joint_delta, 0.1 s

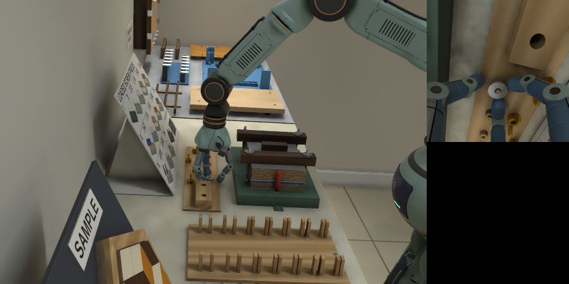R joints 5 57 81 0 37 2, 584 -54 13, 1 -1 -100, 99 -13 1, 31, tips 0 -27 147, 18 12 145, -18 11 145. Torso joints 321. Base. Camera 471 1237 671, 8 -92 -40, -99 -11 7

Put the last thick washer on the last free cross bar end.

R501508475506538494504t500499499i502501500m497501500 B500500500
